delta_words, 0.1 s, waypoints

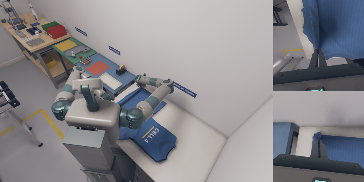R 58 1217 1171, 12 89 44, 68 25 -69, 4. L -321 1203 799, -23 97 5, 69 20 -69, 5. Base. Camera 1276, 0 74 67, 100 0 0

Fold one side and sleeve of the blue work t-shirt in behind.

R right 6 down 9 near 7 tipaway 1 tipleft 1 open 1 L right 9 down 9 near 6 tipnear 2 ccw 1 tipleft 5 open 2 B500500501
